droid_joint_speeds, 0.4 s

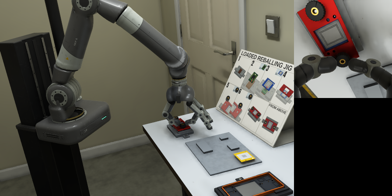R joints -24 20 -1 115 -13 53 -9, 499 185 48, 0 0 -100, 95 31 0, 17, tips 0 -22 158, 30 109 169, 0 19 160, -30 108 169. Torso joints 661. Base. Camera 1037 -916 644, -50 79 -35, 86 49 -13

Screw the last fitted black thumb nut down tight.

[-0.42, 0.01, -0.49, 0.01, 0.24, -0.01, 1.82, 0.99, 0.000, 0.000, 0.000, 0.000, 0.000, 0.000, 0.000, 0.000, 0.000, 0.000, 0.000, 0.000, -0.002, 0.000, 0.000, 0.000]
